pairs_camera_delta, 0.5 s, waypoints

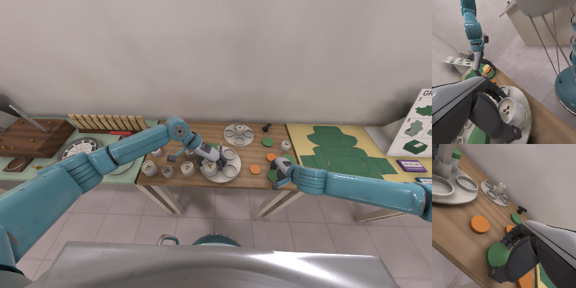R 254 133 620, 0 60 80, 4 -80 60, 51, tips 15 13 124, 21 79 125, 3 78 125. L -24 92 598, 1 59 81, -98 -14 11, 67, tips 15 -6 125, 22 -87 125, 4 -87 126. Base. Head 2 53. Camera 1373, 0 -60 -80

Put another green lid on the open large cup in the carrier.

R: position x=-20 y=-16 z=-38 rotation rx=+0.1 ry=+0.1 rz=+0.2 grip=-15 thumb thumb_x=+4 thumb_y=+45 thumb_z=-14 index index_x=-1 index_y=-31 index_z=-9 middle middle_x=+1 middle_y=-18 middle_z=-5 | L: position x=-15 y=-21 z=-28 rotation rx=-0.5 ry=-0.7 rz=-0.1 grip=-1 thumb thumb_x=+0 thumb_y=-1 thumb_z=+0 index index_x=+0 index_y=+0 index_z=+0 middle middle_x=+0 middle_y=+0 middle_z=+0 | base forward=+0 left=+1 turn_left=+0.0
